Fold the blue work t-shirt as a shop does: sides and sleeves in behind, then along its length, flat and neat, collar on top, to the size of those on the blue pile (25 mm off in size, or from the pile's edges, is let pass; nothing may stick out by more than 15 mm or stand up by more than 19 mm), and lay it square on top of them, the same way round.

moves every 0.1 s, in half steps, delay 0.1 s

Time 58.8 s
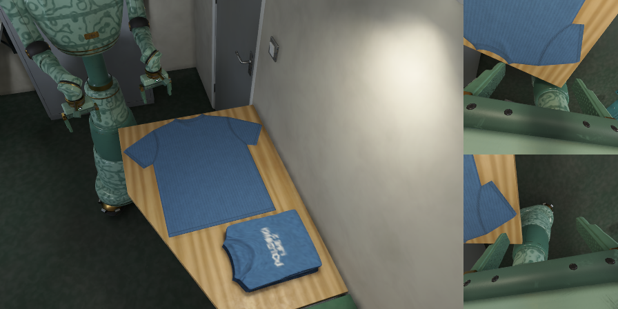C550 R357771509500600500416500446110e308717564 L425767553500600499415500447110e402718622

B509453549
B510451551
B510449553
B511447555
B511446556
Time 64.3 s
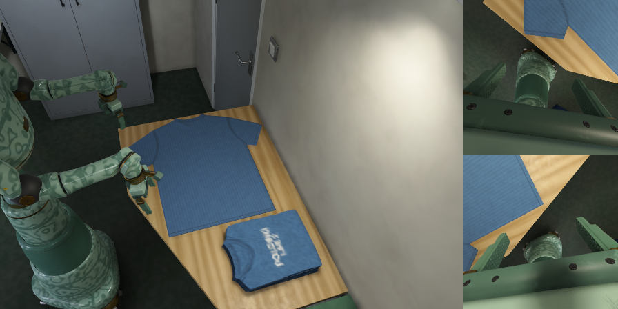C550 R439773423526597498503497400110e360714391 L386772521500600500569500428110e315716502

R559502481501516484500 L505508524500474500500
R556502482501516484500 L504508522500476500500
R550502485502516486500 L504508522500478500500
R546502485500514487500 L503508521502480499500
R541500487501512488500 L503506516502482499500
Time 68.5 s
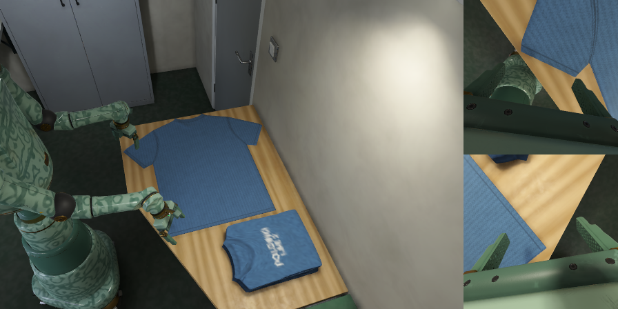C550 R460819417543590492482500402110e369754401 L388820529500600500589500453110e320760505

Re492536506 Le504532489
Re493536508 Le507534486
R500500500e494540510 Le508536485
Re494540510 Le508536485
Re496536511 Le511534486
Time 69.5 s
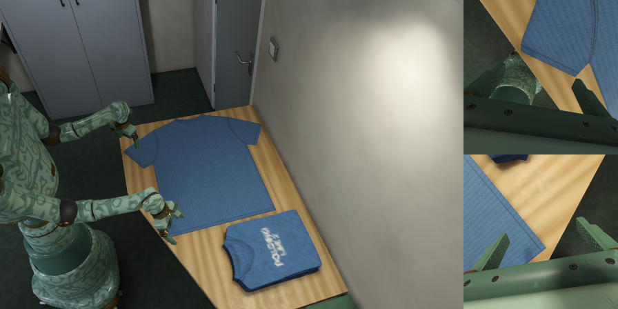C550 R460820417543590492482500402110e366770405 L388820529500600500589500454110e323775499

hold
R498500501501502502500 L498500501500508500500
R498498501504506503496 L499498503500516500496
R497498504504510503500 L499498503500520500500
R497498504502510504500 L499498503500520500497
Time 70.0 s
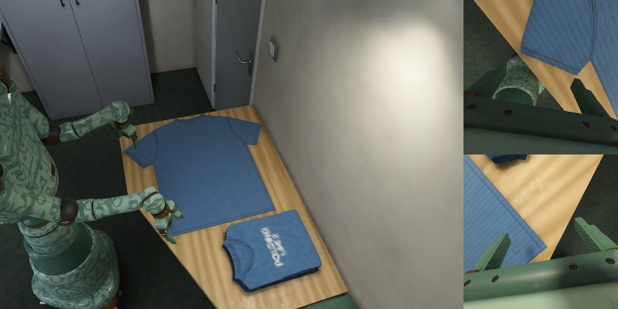C550 R460819417542591492479501402106e366770406 L388820529500600500585500447106e323775500

R496498502502510504497 L497498504500522500500
R497498504504512503494 L499498503500526500500
R495498504504512505500 L499498503500528500500
R495498504504512505497 L500496504500528500494
R497498504504514505500 L498496505500528500500
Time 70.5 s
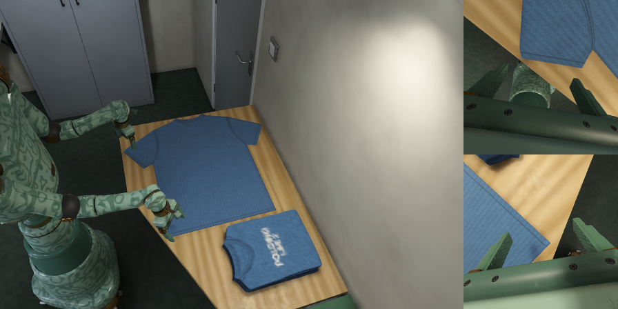C550 R459819418537592491468503405097e367768409 L388819530500600500570500428097e321775503

R495496504503514505497 L499496503500530500497
R495496504503514505500 L498498505500532500500
R496496506504516505496 L498498505498534501496
R496496506504516505500 L498496505498534501500
R496496506505516506496 L500496504500536500496e492500526
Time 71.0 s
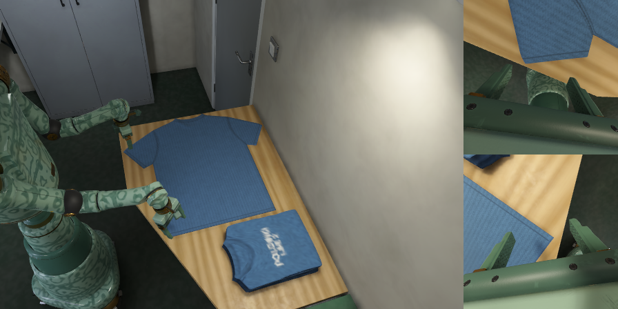C550 R459818419532594489455505411090e369766412 L388819532500600500545500411090e320775507

R495498504505516506500 L500496504500536500500
R495496504504516505496e511492504 L498496505500536500496
R496496506504516505500 L498496505499538498500
R495496504505518506496 L498496505499538498496
R496496506505518506500 L498496505500538500500
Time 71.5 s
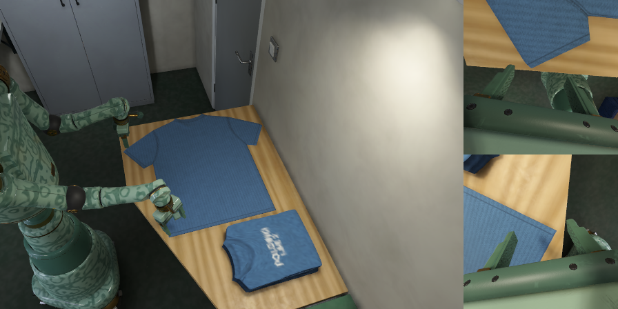C550 R458817421525596489442506419078e372763415 L387818533500600500511500401078e319775513

R494496507505516506496e511494504 L500496504500538500496
R494496507505518506500e510494502 L500496504500538500500
R495496504505518506496 L500494504500538500496
R496496506505518506500 L499494507500538500500
R494496507505516506496 L498496505498538501496
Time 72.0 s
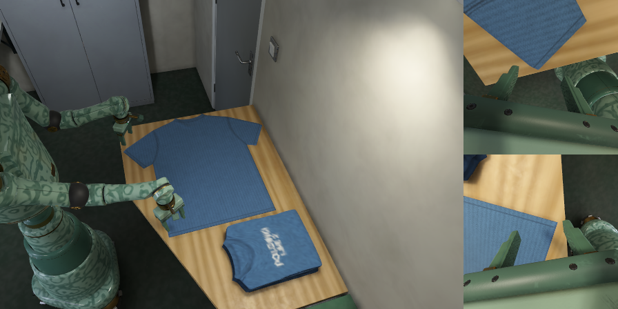C550 R457817422518598490428506430070e375761417 L387817534500600501475501403070e317774519

R496494506504516505500 L498496505498536501500
R496496506504516505496 L498496505500536500497
R496496506505516506500e511492499 L498496505500536500500
R494496507505516506497 L498496505500536500496
R495496504504516505500 L500496504500534500500
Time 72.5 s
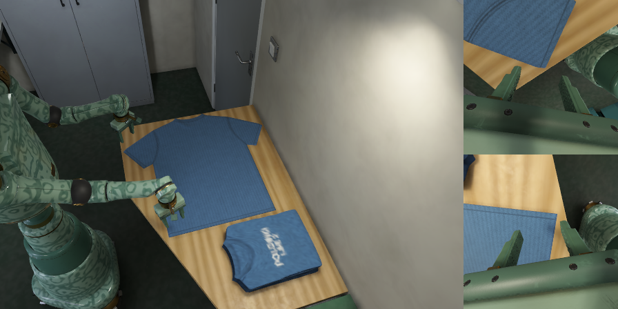C550 R456816424511599493418505443059e378758418 L387816536500600500444500417059e317773524

R496496506504516505497 L500496504499534498497
R496496506504516505500 L497496504499534498500
R496496506504514505497 L497496504500532500497
R496496506504514505500 L499496503500530500500
R496496506504512505497 L500496504500528500497
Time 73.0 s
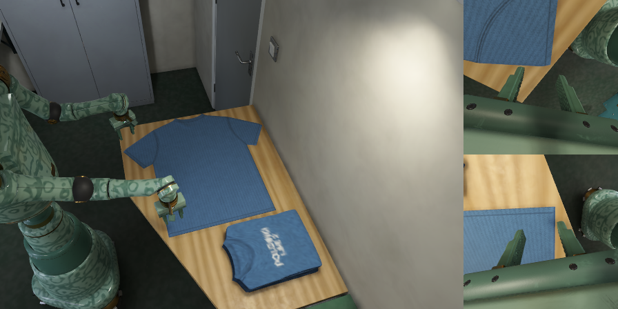C550 R455815426506600496411503455053e379755420 L387815537500600500421500439053e315772528

R495498504504512505500 L500496504500526500500
R497498504504512505500 L499498503500526500500
R497496504504512503500 L499498503500524500500
R497496504502510504496 L497498504500522500496
R497498504502508504500 L497496504500520500500
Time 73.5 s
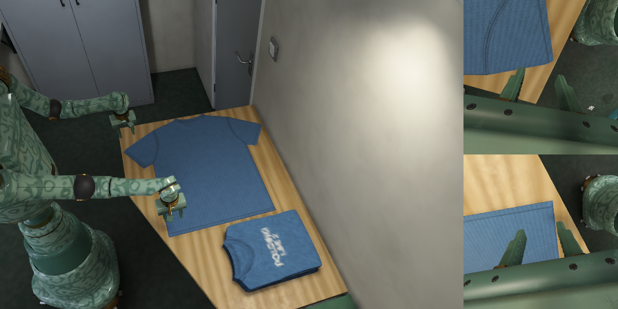C550 R454814427502600499406501466046e381753421 L387814538500600500408500460046e315770532

R499498503502508504500 L499498503500518500500
hold
L500498500
hold
L500498500500500500500
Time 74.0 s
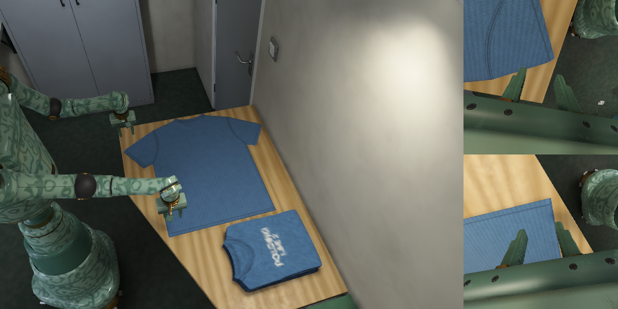C550 R454814428500600500405500470046e382752421 L387814539500600500405500470046e315770533

L500500500
R497508499e498506505 L499508498e498502514
R497524499e497518512 L499522498e496508529
R498540501e501530515 L498538501e497518537
R501550502e502536513 L498550501498500501500e497522537
R500552500e502538513 L500552500e497524532
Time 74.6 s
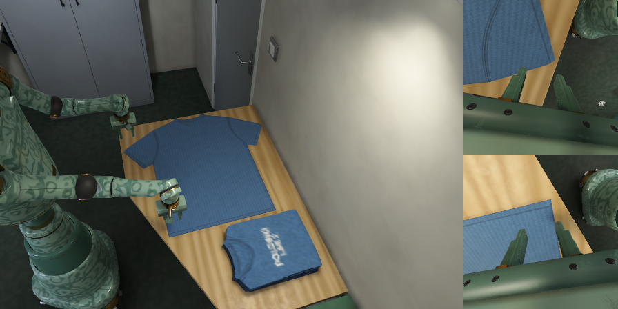C550 R454819428500600500405500470046e382755423 L387819538500600501405500470046e314771538

R499544498e500538513 L500544500e499526527
R500538500e500538513 L498540501e499526525
R498538501e500538513 L500538500e501526526
R498538501e500538513 L500538500e501524526
R500538500e501540511 L500538500e502522528
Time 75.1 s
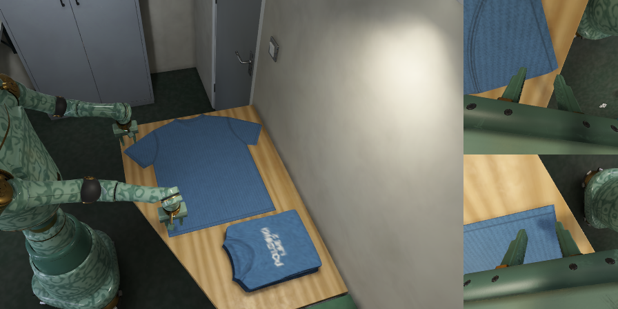C550 R454832428500600500405500470046e382766426 L387832538500600500405500470046e315778546

R500534500e500542509 L500534500e504518531
R499522498e498542510 L500522500e505512533
Le504498527
R500500500
hold
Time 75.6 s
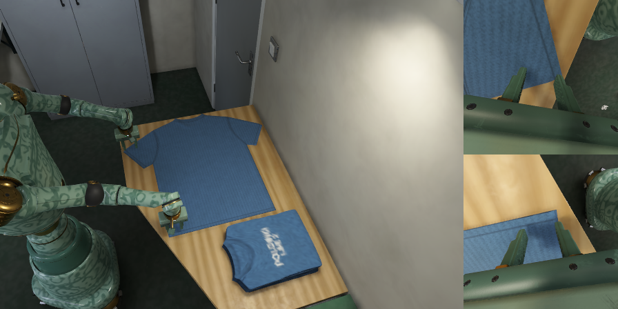C550 R454839428500600500405500470046e382776429 L387839539500600500405500470046e316782554

hold
hold
R500506500 L498506501
R500510500 L498510501
R502514499e504510485 L500514500
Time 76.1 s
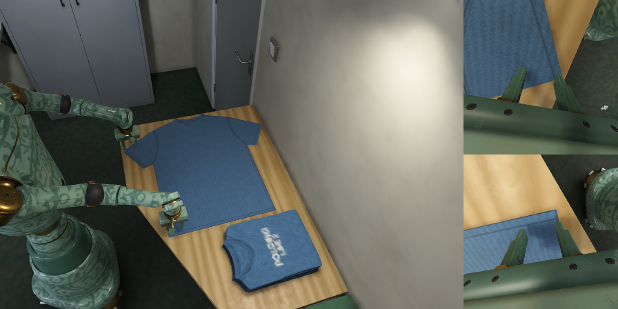C550 R454839428500600500405500470046e382776428 L387840539500600500405500470046e316782554

R502516499502500499500e502514481 L502516499
R501516497e501512484 L502514499501500497500
R500514500e500510487 L500512500
hold
R500502500
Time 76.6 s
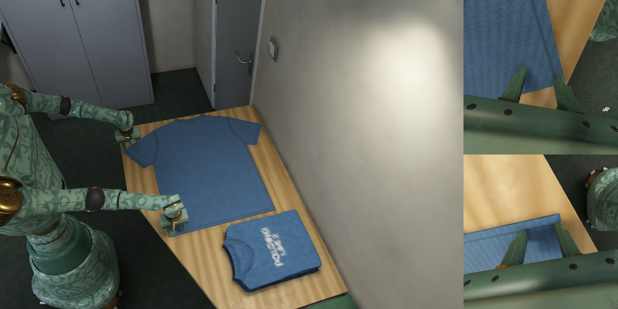C550 R454843428500600500405500470046e383778424 L387843539501600500405501470046e315783552

hold
hold
hold
R500502500 L500502500
R500504500 L500504500
R499506498 L499506498
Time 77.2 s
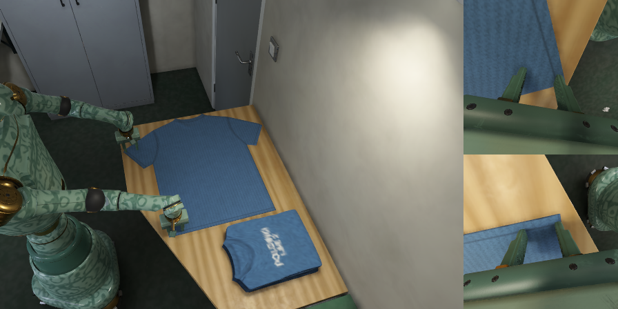C550 R455844428500600501405500470046e383778424 L387844539501600500405501470046e315783552

R497506499 L499506498
L500506500
hold
hold
R497508499498500501496 L500506500500500500496
hold
